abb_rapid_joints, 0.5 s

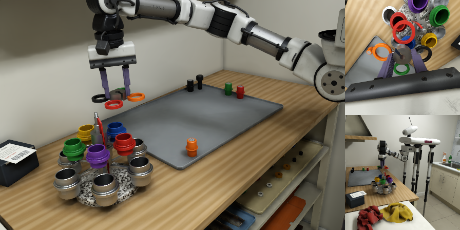R joints -1 109 -81 77 -72 103 -63, 659 380 256, -1 -1 -100, 57 82 -1, 40. Torso joints 668. Base. Camera 9 853 541, 63 -65 -41, -73 -68 -5
MoveAbsJ [-0.9,109.2,-81.1,77.3,-72.0,102.8,-63.3], vmax, fine, tool0;
g_MoveTo 40.3;
Set_torso [668.2];
Set_base [0.0,0.0,0.0];

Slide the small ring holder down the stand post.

MoveAbsJ [-8.4,109.5,-82.9,68.5,-73.7,103.4,-67.3], vmax, fine, tool0;
g_MoveTo 28.7;
